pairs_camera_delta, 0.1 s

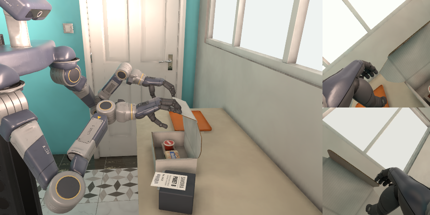R 37 38 905, 78 54 31, 61 -76 -21, 65, tips 15 7 124, 21 87 125, 4 87 126, -12 88 122, -28 89 109. L 19 -41 1166, 47 83 30, -88 42 20, 64, tips 15 -7 125, 21 -87 125, 4 -87 125, -12 -87 122, -28 -90 109. Base. Camera 599, 2 -93 -36

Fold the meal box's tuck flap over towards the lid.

R: position x=+5 y=+23 z=-40 rotation rx=-2.5 ry=-7.0 rz=+10.0 grip=-1 thumb thumb_x=+0 thumb_y=+0 thumb_z=+0 index index_x=+0 index_y=+0 index_z=+0 middle middle_x=+0 middle_y=+0 middle_z=+0 ring ring_x=+0 ring_y=+1 ring_z=+0 little little_x=+0 little_y=+0 little_z=+0 | L: position x=+27 y=-1 z=+6 rotation rx=-0.3 ry=+3.3 rz=-0.7 grip=-1 thumb thumb_x=+0 thumb_y=+0 thumb_z=+0 middle middle_x=+0 middle_y=+0 middle_z=+0 ring ring_x=+0 ring_y=+0 ring_z=+0 little little_x=+0 little_y=+0 little_z=+0 | base forward=+0 left=+0 turn_left=+0.0
